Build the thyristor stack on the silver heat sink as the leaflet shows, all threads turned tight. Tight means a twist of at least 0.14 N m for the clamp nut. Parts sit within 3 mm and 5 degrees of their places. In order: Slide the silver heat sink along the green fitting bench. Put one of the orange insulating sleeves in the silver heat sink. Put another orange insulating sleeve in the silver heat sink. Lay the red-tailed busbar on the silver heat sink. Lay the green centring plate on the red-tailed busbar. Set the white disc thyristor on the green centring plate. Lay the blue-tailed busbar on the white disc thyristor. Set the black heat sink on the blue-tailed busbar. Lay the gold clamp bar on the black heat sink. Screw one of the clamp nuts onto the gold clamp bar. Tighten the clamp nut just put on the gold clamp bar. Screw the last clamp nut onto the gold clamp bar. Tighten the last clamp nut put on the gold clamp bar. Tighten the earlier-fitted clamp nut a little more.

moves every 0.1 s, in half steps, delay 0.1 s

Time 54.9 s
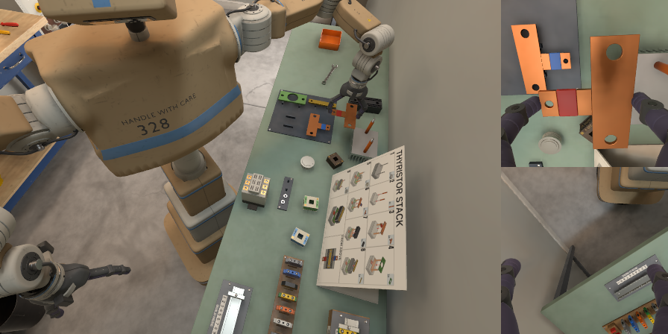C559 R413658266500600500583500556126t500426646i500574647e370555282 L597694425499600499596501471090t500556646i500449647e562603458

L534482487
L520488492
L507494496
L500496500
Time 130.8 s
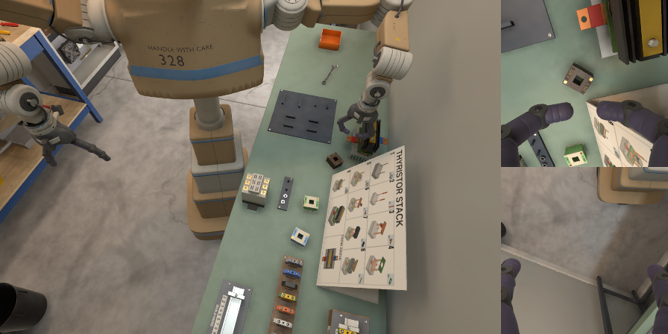C559 R379658351500600500599500510126t500426646i500574647e348555386 L587690392500600500586500449021t500519630i500481631e601604437

L407508441500522500500e485520402
L409508437499524501500e477510396
L409508437500524503500e467502391
L410508436501524501500e459492391
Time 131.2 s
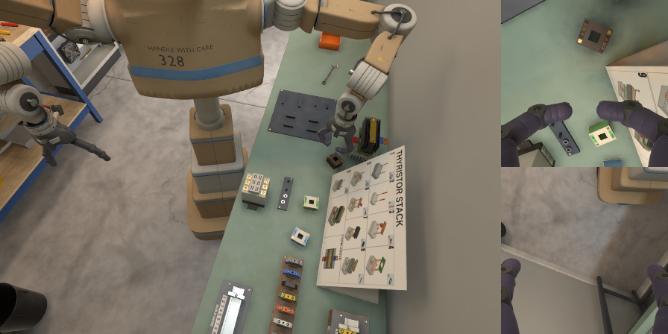C559 R379658351500600500599500510126t500426646i500574647e348555386 L568693379500600500576500435022t500519630i500481631e597607416

L413508436500524500500e449482392
L413508436499524501500e440478397
L417510437499524501500e433482404
L422512442500522500500e431496420
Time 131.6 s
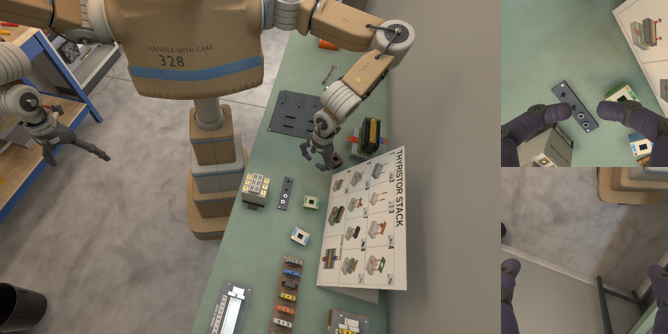C559 R378658351500600500599500510126t500426646i500574647e348555386 L552695366500600500566500425022t500519630i500481631e588604399

Re504500496 L431520449499520499500e436510434
L439530458499516501500
L457542471499512501500
L470544479499508501500
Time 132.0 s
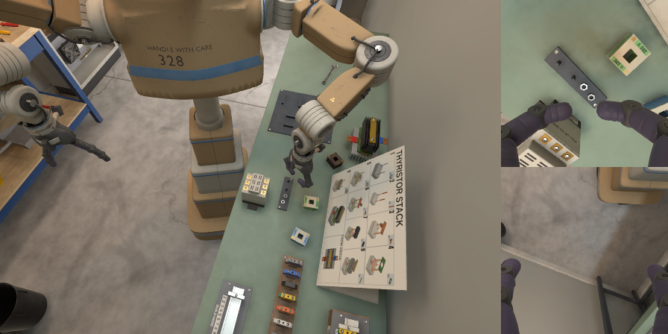C559 R378658351500600500599500510126t500426646i500574647e348555386 L538700355500600501554500416022t500519630i500481631e575605384

L485552490
L494552497497502500500
L500546503
L500536503
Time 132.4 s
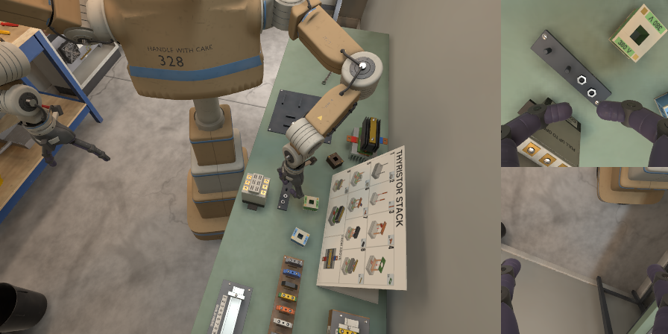C559 R378658351500600500599500510126t500426646i500574647e348555386 L533712352500600500551500414022t500519630i500481631e568614381

L500526503
L501514501
L501506501
hold
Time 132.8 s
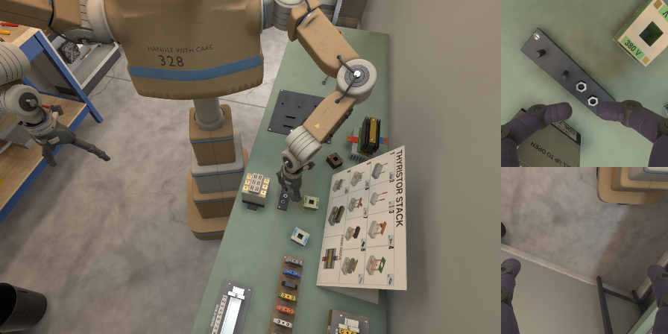C559 R378658351500600500599500510126t500426646i500574647e348555386 L533717352500600500551500414022t500519630i500481631e567616381

hold
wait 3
L503498503
hold
hold
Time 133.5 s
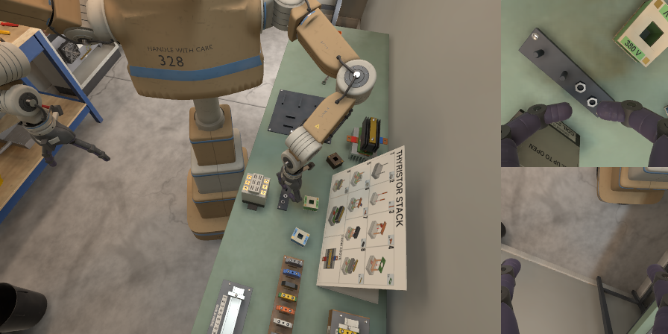C559 R378658351500600500599500510126t500426646i500574647e348555386 L533717352500600500551500414022t500519630i500481631e567616381

L501496504
hold
L501498501
L500504503
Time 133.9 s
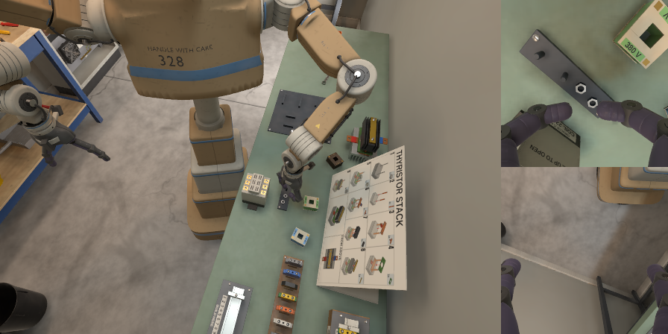C559 R378658351500600500599500510126t500426646i500574647e348555386 L534717352500600500551500414022t500519630i500481631e568616381

L498510504
L500522506501500501500
L498532507
L498538507
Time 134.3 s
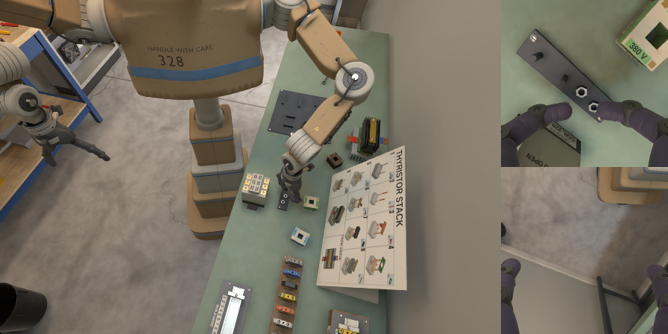C559 R378658351500600500599500510126t500426646i500574647e348555386 L533722352500600501551501414022t500519630i500481631e566619381

L498536507
L498528504
L500520503
L501510501
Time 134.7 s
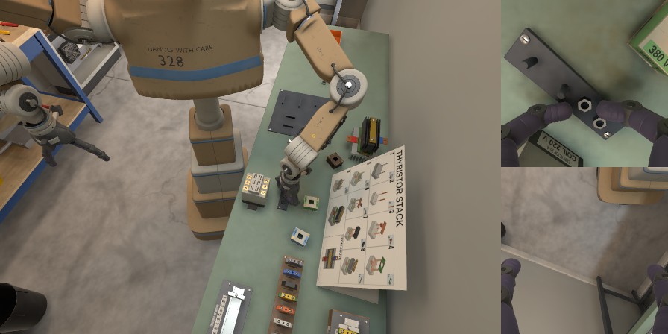C559 R378658351500600500599500510126t500426646i500574647e348555386 L533728353500600500551501414022t500519630i500481631e564624381

L501504504
L500500503
hold
hold
Lt500495500i500505500
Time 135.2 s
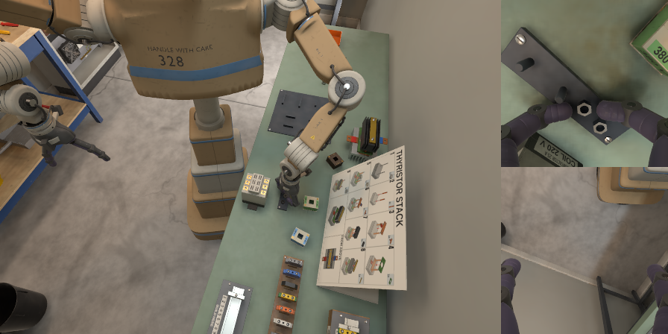C559 R378658351500600500599500510126t500426646i500574647e348555386 L533729353500600500551501414022t500519630i500481631e564624381

hold
Li500505500
Lt500497500i500505500
Li500505500
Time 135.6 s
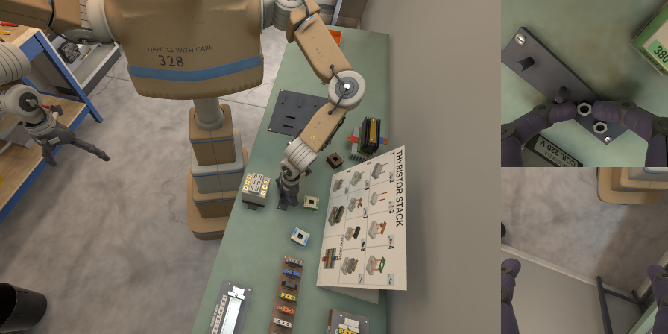C559 R378658351500600500599500510126t500426646i500574647e348555386 L533729353500600500551501414010t500514630i500487631e564624381

Lt500497500i500505500
Lt500501499i500502498
Lt500499498i500504497
hold
Lt500496499i500505498
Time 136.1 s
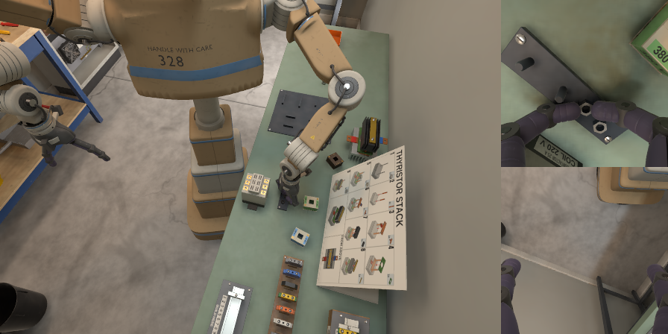C559 R378658351500600500599500510126t500426646i500574647e348555386 L533729353500600500551500414008t500514629i500489630e564624381

hold
hold
hold
L503496503
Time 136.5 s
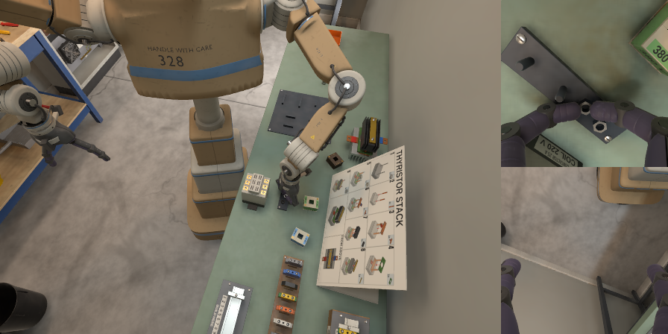C559 R378658351500600500599500510126t500426646i500574647e348555386 L533729353500600500551500414008t500513630i500489630e564624381

L503490503
L500484503
L500474503
L501464501
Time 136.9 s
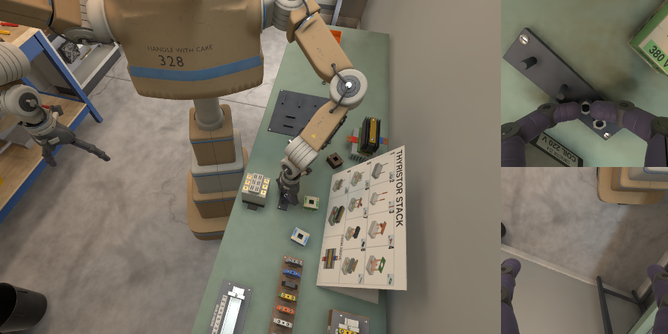C559 R378658351500600500599500510126t500426646i500574647e348555386 L533727353500600500551501414007t500513630i500489630e565623381

L504456504500496500500
L508452509500490500500
L516452515500478500500
L526454522500466500500
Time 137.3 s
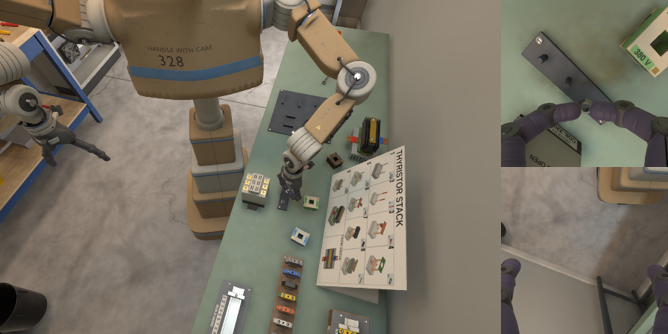C559 R378658351500600500599500510126t500426646i500574647e348555386 L535717354500600500557500418007t500513630i500489630e570617383

L540458531501450499500
L549466539501438499500
L558474545500426500500
L566476551500416500500
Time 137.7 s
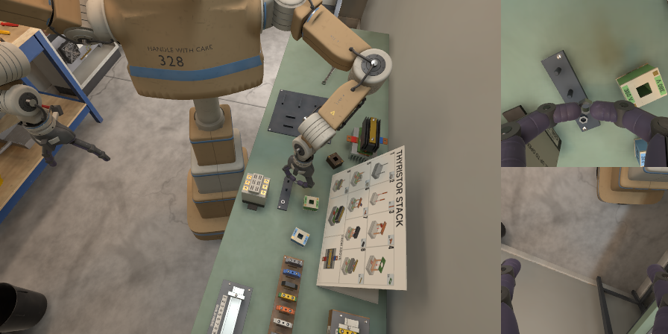C559 R378658351500600500599500510126t500426646i500574647e348555386 L544710361500600500586500449007t500513630i500489630e581614391

L567478552500414500500
L569478554501412501500
L567478552501412501500
L569478554501410499500e541482571
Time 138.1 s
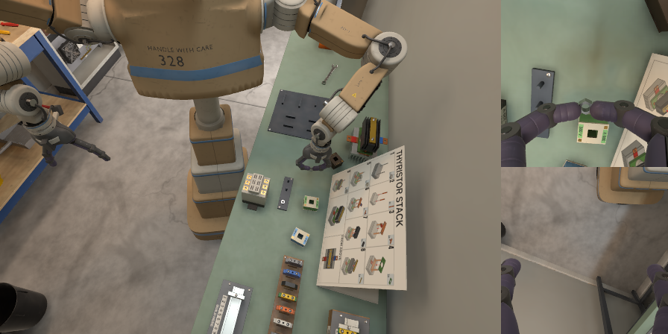C559 R378658351500600500599500510126t500426646i500574647e348555386 L558706372499600500600501509007t500513630i500489630e592612406

L569478554501410499500e536478571
L567476552500410500500e530476570
L566476551500412500500
L565478552500412500500
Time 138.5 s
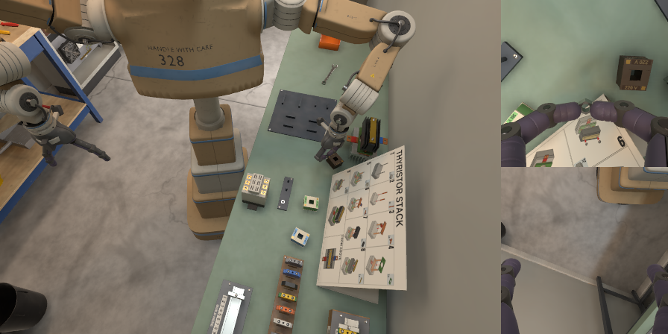C559 R378658351500600500599500510126t500426646i500574647e348555386 L573702382500600499575501567007t500513630i500489630e599607422

L566478553501412499500
L567478552501412499500
L567476552500412500500
L566476553500412500500
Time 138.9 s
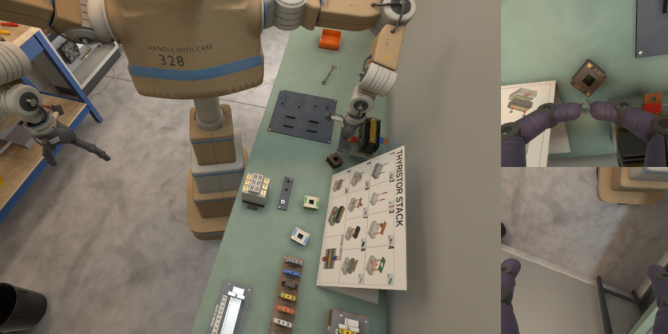C559 R379658351500600500599500510126t500426646i500574647e348555386 L587697393500600500520500598007t500513630i500489630e601604439

L565478552501414499500
L567478552501412499500
L565478552500414500500
L565478552499412499500
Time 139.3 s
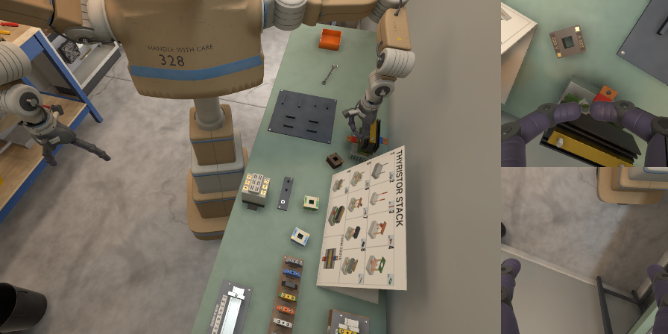C559 R379658351500600500599500510126t500426646i500574647e348555386 L599694402500600500465500594007t500513630i500489630e601602448

L565480552500414497500t500496497e493496542
L565482552501414499500e494502535
L560488548500418500500
L554492543500426500500
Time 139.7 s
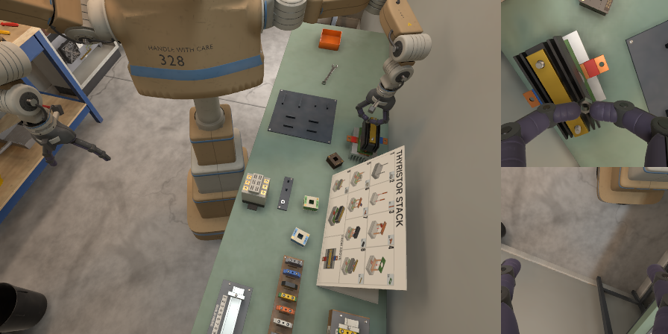C559 R379657351500600500599500510126t500426646i500574647e348555386 L615690414500600500413500550007t500513629i500489631e599600460

L544496536501440499500e498488510
L534498528500452497500
L523498522500466497500
L514498515500480500500
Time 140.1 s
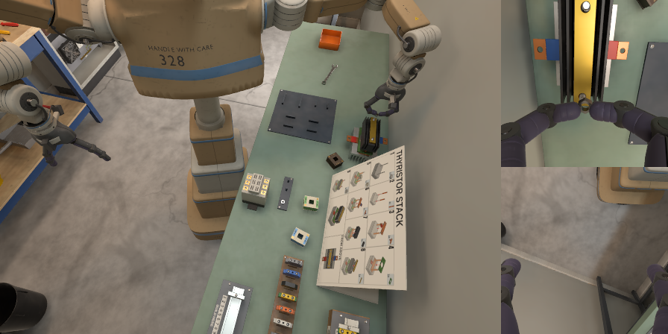C559 R379658351500600500599500510126t500426646i500574647e348555386 L623690420500600500401500516007t500513629i500489631e598599462

L505498506500492500500
L500498503
hold
hold
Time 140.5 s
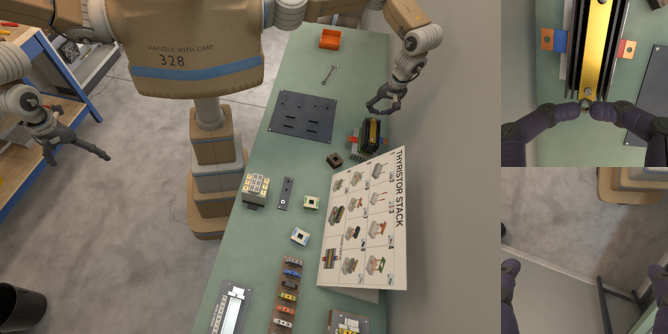C559 R379658351500600500599500510126t500426646i500574647e348555386 L624691420500600500401500512007t500513629i500489631e598599462

hold
hold
L496496501t500497499i500506497
L494496500
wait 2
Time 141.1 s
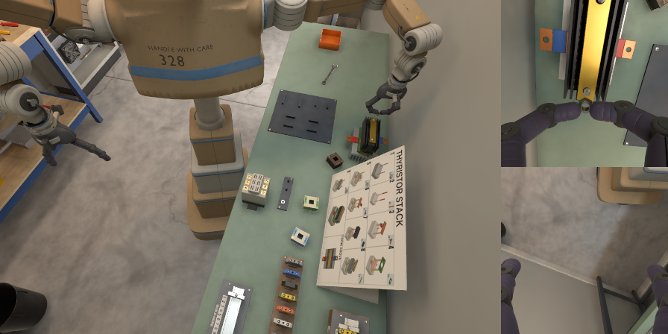C559 R379658351500600500599500510126t500426646i500574647e348555386 L623691420500600500401500512007t500513630i500489631e598599462

hold
L499500501500494500500
L497502503500490500500
L497506503500484500500
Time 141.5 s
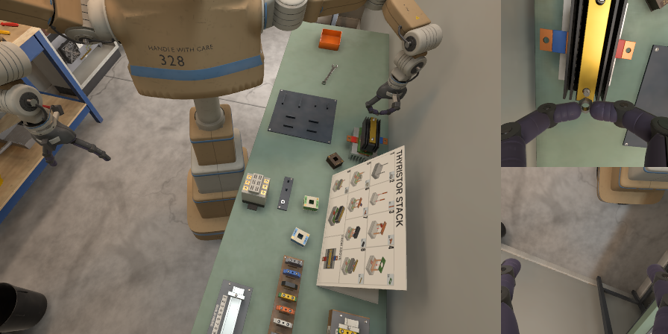C559 R379658351500600500599500510126t500426646i500574647e348555386 L623691420500600500400500509007t500513630i500489631e598599462

L496510504500478500500
L497514506500476500500
L497516506499476499500
L497514503499484499500
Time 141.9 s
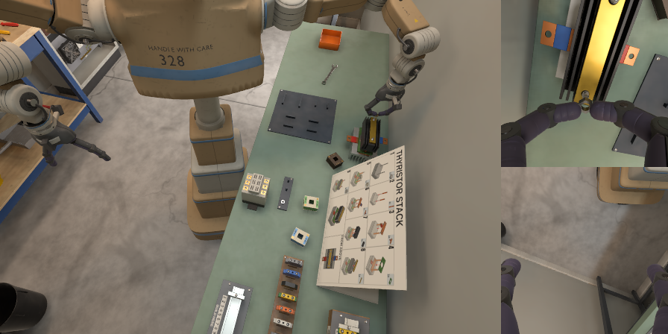C559 R379658351500600500599500510126t500426646i500574647e348555386 L623694421500600500400500497007t500513630i500489631e598599461

L497510503500490500500
L497508503
L499508501
L499508501
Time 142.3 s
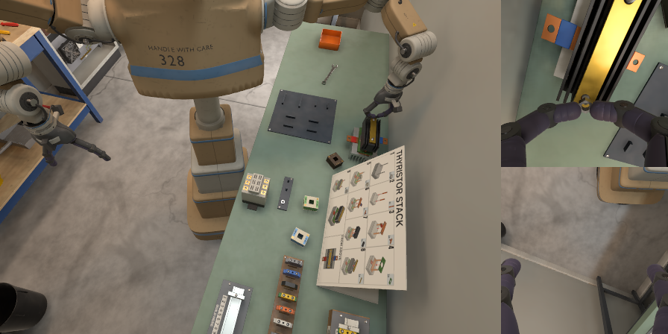C559 R379658351500600500599500510126t500426646i500574647e348555386 L623697421500600500401500488007t500513630i500489631e599600460

L497506503
hold
L499500501
hold
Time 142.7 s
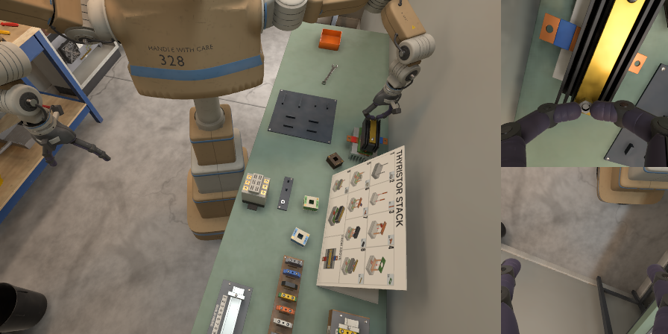C559 R379658351500600500599500510126t500426646i500574647e348555386 L623698421500600500401500488007t500513630i500489630e599600460

hold
L499500501499546499500t500495497i500507497
L499500501500592500500
L499500501500614500500t500494497
L499500501500614500500i500508496e502502496
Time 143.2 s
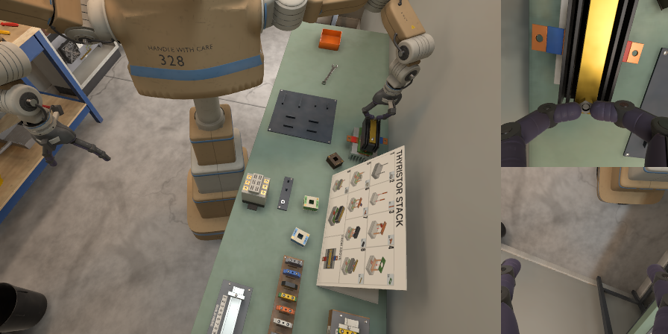C559 R378658351500600500599500510126t500426646i500574647e348555386 L623698421500600500404500528007t500513630i500489630e599599459

L499500501500616500500
L499500501500616500500
L499500501500616500500
L499500501500618500500
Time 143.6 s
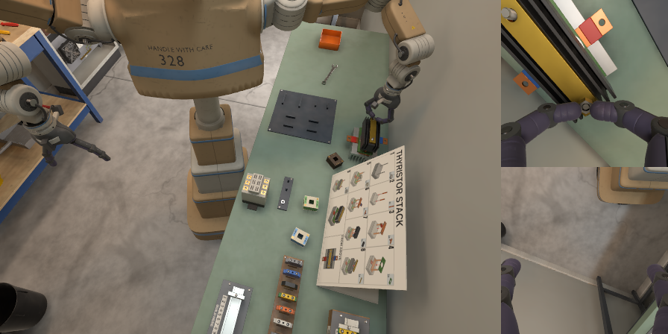C559 R378658351500600500599500510126t500426646i500574647e348555386 L623698420500600500455500589007t500513630i500489630e599598459

L499500501500616500500
L500500503500618500500
L500500503500616500500
L500500503500618500500e501502499
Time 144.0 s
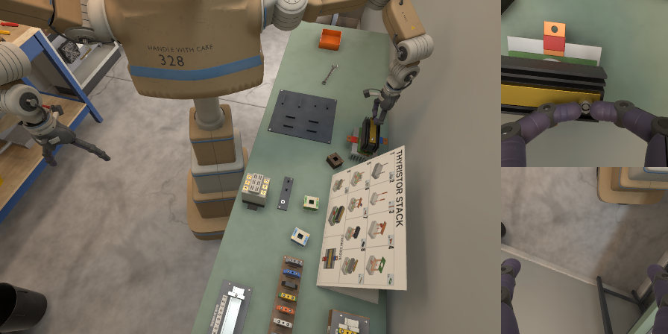C559 R378658351500600500599500510126t500426646i500574647e348555386 L623698420500600500524500597007t500513630i500489630e599597458

L500500500500616500500
L500500500500616500500
L500500500500616500500
L500500500500618500500
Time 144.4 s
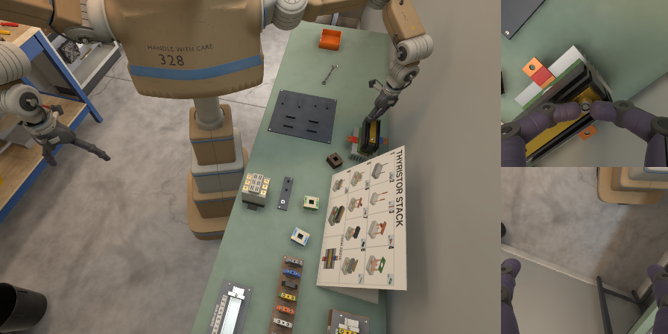C559 R378658351500600500599500510126t500426646i500574647e348555385 L623698421500600500592500540007t500513630i500489631e599596457

L500500500500618500500
L500500500500616500500
L500500500500616500500
L500500500500616500500
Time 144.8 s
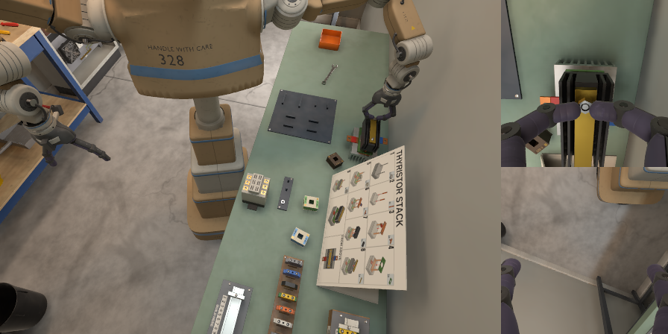C559 R378658351500600500599500510126t500426646i500574647e348555385 L623699421500600501591500459007t500513630i500489631e599594456

L499500501499614501500e500500500
L499500501499618501500
L499500501500618500500
L499500501499616499500
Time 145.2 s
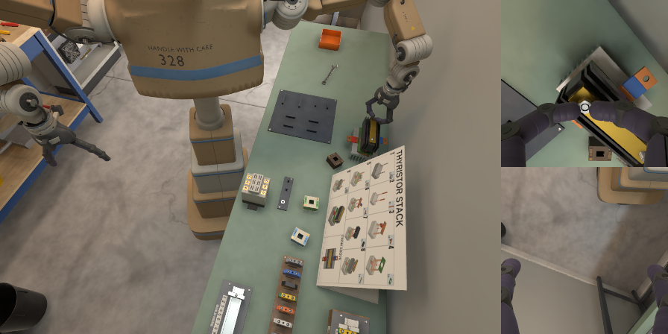C559 R379658351500600500599500510126t500426646i500574647e348555386 L623699421500600500533500406007t500513630i500489631e599594456

L499500501500618500500
L499500501500618500500
L499500501500614500500
L499500501499606501500t500496498i500506498e502504496
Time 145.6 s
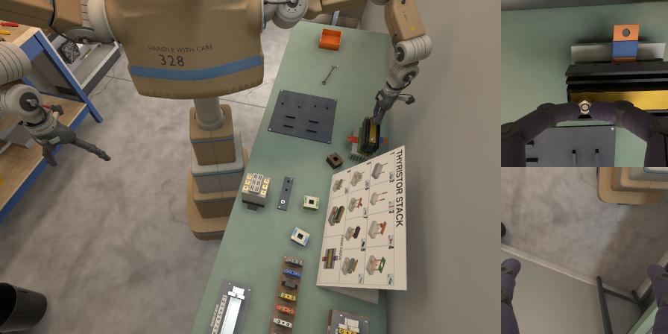C559 R379658351500600500599500510126t500426646i500574647e348555386 L623699421501600500453501412007t500513630i500489631e599592455

L499500501500570500500t500499499i500502499
L499500501500532500500t500501500i500499500
Lt500503500i500497500
Lt500506500i500494500
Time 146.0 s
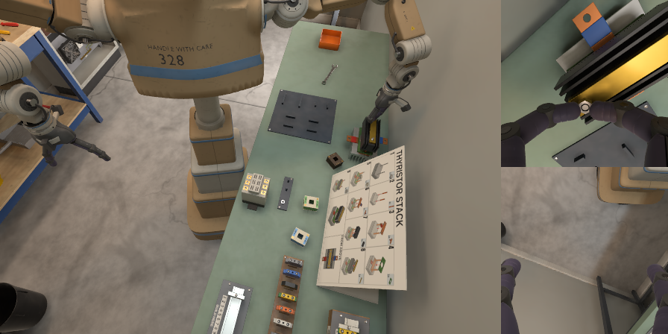C559 R379658351500600500599500510126t500426646i500574647e348555385 L623699421500600500421500438008t500513630i500488630e599592455

Lt500506500i500493500
Lt500503500i500495500
hold
L499496501500492500500
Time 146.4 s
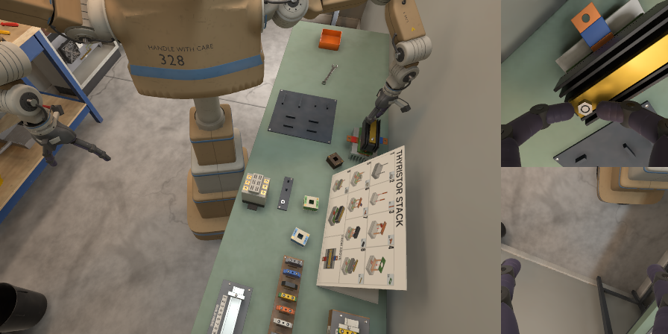C559 R379658351500600500599500510126t500426646i500574647e348555385 L623699421500600500421500438020t500519630i500482630e599592455

L499496501500456500500
L497496503500414500500
L497496503499392499500
L496496501499388499500
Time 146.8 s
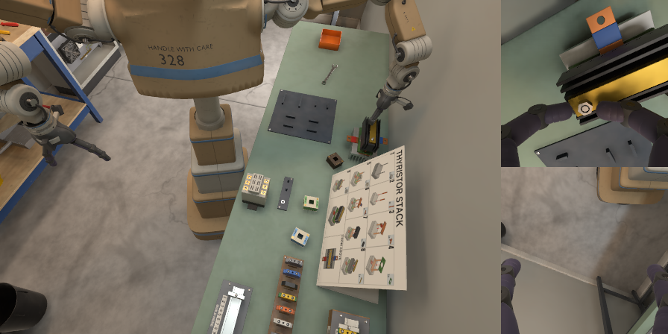C559 R379658351500600500599500510126t500426646i500574647e348555385 L623699421500600500444500417021t500519630i500481630e599592455

L496498501500386500500
L499496501500388500500
L499496501500388500500e500512506
L499496501500388500500
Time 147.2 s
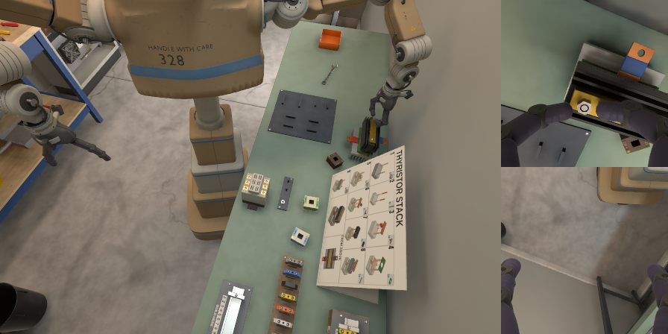C559 R379658351500600500599500510126t500426646i500574647e348555385 L623699421500600500520500402021t500519630i500481630e599593456

L497496500500386500500
L497496500501388499500
L497496500501388499500
L499496501500386500500
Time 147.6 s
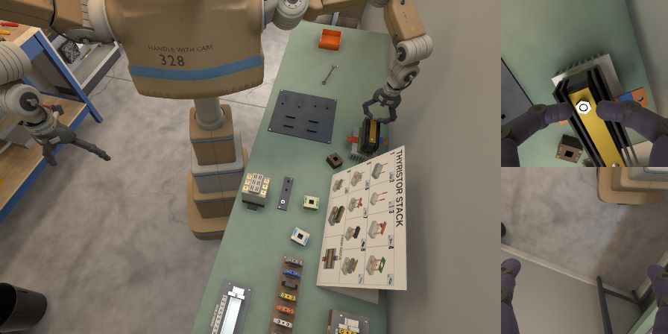C559 R379658351500600500599500510126t500426646i500574647e348555386 L623699420500600500584500446021t500519630i500481630e599595457

L497498503499386499500
L497498503499388499500
L499496501500388500500e501512504
L499496501500390500500
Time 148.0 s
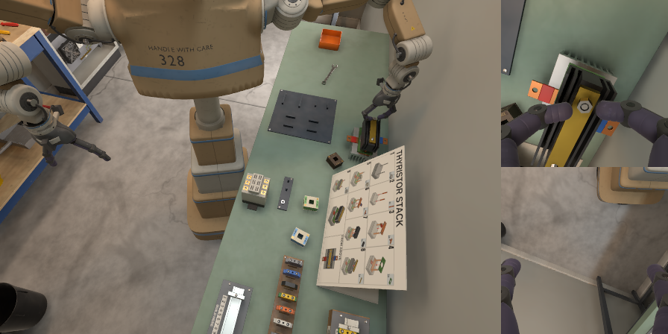C559 R379658351500600500599500510126t500426646i500574647e348555386 L623699420500600500597500525021t500519630i500481630e599595457

L499496501500386500500
L498496504500386500500
L499496501500386500500
L499496501500386500500
